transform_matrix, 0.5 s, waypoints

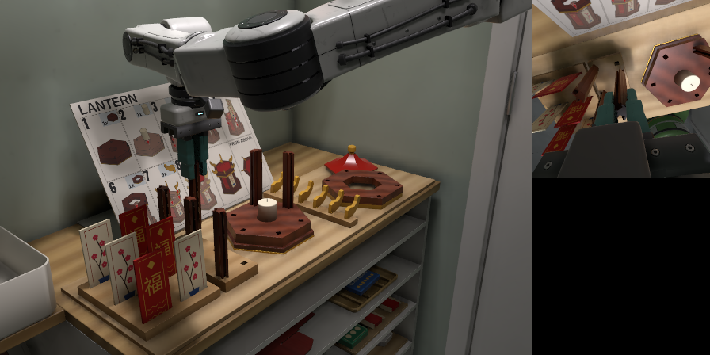R 797 185 170, 1 0 -100, -8 -100 0, 17. Base. Camera 91 784 527, 62 -69 -38, -75 -66 -1
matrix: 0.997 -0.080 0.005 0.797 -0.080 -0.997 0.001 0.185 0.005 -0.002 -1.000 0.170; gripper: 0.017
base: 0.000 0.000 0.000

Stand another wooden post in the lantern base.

matrix: 0.810 -0.586 0.005 0.713 -0.586 -0.810 -0.002 0.107 0.005 -0.001 -1.000 0.184; gripper: 0.000
